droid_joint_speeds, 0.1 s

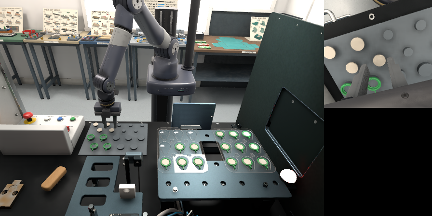R joints 38 54 92 0 34 -39, 408 -269 48, 0 0 -100, -2 100 0, 35. Torso joints 573. Base. Camera 1140 -66 646, -83 4 -56, 3 100 4

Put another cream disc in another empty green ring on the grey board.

[-0.01, 0.07, 0.00, 0.00, -0.07, 0.00, 0.68, -0.001, 0.000, 0.000, 0.00]
